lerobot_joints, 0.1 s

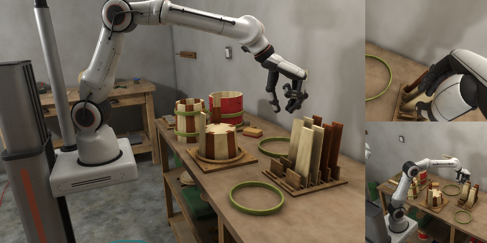R joints 23 20 87 -5 44 -21, 706 -234 239, -2 0 -100, 96 -28 -2, 21, tips 21 45 176, 33 87 178, 9 88 178, -14 57 94, -30 55 84. Torso joints 493. Base. Camera 126 -1004 494, 25 92 -30, 96 -29 -8
{"j1.pos": 22.8, "j2.pos": 19.7, "j3.pos": 86.9, "j4.pos": -5.5, "j5.pos": 44.1, "j6.pos": -21.5, "grip.pos": 16, "thumb_x.pos": 21.1, "thumb_y.pos": 45.1, "thumb_z.pos": 176.4, "index_x.pos": 33.3, "index_y.pos": 87.4, "index_z.pos": 177.8, "middle_x.pos": 9.3, "middle_y.pos": 88.0, "middle_z.pos": 178.0, "ring_x.pos": -14.1, "ring_y.pos": 57.1, "ring_z.pos": 93.5, "little_x.pos": -30.3, "little_y.pos": 55.3, "little_z.pos": 84.3, "t1.pos": 493.2, "forward.pos": 0.0, "left.pos": 0.0, "turn_left.pos": 0.0}

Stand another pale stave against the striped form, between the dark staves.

{"j1.pos": 25.0, "j2.pos": 22.1, "j3.pos": 83.9, "j4.pos": 1.3, "j5.pos": 45.3, "j6.pos": -33.0, "grip.pos": 16, "thumb_x.pos": 21.1, "thumb_y.pos": 45.2, "thumb_z.pos": 176.4, "index_x.pos": 33.3, "index_y.pos": 87.7, "index_z.pos": 178.0, "middle_x.pos": 9.3, "middle_y.pos": 87.8, "middle_z.pos": 178.1, "ring_x.pos": -14.2, "ring_y.pos": 57.2, "ring_z.pos": 93.1, "little_x.pos": -30.7, "little_y.pos": 55.9, "little_z.pos": 83.5, "t1.pos": 493.1, "forward.pos": 0.0, "left.pos": 0.0, "turn_left.pos": 0.0}
